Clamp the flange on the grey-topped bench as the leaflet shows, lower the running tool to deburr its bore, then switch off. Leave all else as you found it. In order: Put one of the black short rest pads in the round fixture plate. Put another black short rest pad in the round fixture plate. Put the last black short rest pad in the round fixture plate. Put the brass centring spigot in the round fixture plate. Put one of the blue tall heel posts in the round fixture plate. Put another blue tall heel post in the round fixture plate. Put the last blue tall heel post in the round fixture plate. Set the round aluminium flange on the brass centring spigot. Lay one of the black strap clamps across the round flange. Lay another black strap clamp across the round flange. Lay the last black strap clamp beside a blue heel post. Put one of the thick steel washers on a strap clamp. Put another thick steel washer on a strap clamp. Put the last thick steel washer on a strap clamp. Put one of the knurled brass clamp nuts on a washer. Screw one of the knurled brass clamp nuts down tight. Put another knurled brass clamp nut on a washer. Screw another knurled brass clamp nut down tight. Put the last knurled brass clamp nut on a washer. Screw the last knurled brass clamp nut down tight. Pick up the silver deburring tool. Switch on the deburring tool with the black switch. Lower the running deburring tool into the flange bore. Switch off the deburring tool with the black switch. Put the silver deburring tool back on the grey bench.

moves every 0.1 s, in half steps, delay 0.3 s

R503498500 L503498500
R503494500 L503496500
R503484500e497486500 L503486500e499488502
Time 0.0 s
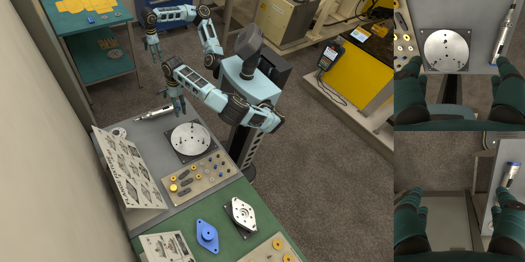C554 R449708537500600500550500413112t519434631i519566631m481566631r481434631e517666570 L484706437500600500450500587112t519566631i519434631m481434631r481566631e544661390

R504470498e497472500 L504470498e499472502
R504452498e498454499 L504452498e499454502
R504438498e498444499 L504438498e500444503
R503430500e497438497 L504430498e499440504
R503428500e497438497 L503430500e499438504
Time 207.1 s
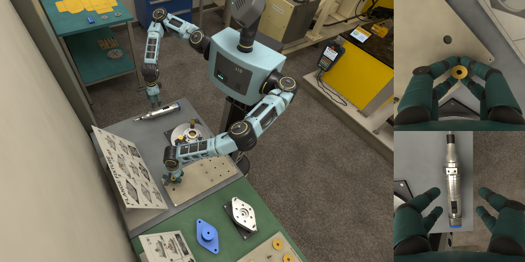C554 R452746479500600500458500591059t519462631i519538631m481537631r481462631e464664550 L485767369500600500404500528002t519508632i519490631m481491631r481509631e553677373

L504496501500498500500t500490494i500516492m500516491r500484491
L504478501500492500500r500485493
L504458501500484500500t500491496m500514493
L506428505500466500500e510446482
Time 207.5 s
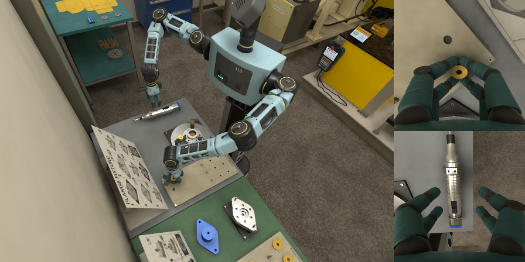C554 R452746479500600500458500591059t519462631i519538631m481537631r481462631e464664550 L485767369500600500404500528000t519506630i519492630m481494630r481507630e553677373

L513408513500446500500r500486493
L529394534500424500500
L548396561500408500500
L568422590500400500500
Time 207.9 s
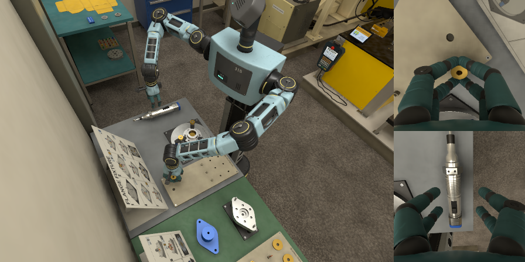C554 R452746479500600500458500591059t519462631i519538631m481537631r481462631e464664550 L485761370500600500402500518000t519505630i519493630m481494630r481506630e555671370

L584454611503396500500
L594480625503394500500
L599492629504392498500
L599496631503392497500e500454510
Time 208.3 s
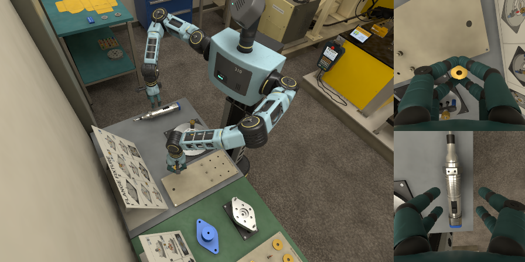C554 R452746479500600500458500591059t519462631i519538631m481537631r481462631e464664550 L491747379499600499404499472000t519504630i519493630m481494630r481506630e561657366

L599498631503392497500e492456516
L596500626501398498500e482464522
L592502618501404498500e477472525
L582508605503414500500e473482527
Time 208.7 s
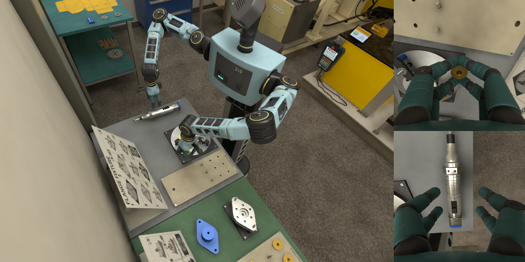C554 R452746479500600500458500591059t519462631i519538631m481537631r481462631e464664550 L505745398499600499434499425000t519504630i519493630m481494630r481506630e562650366

L569514589503426500500
L553524567503438500500
L537530546503452500500
L522526526503468500500
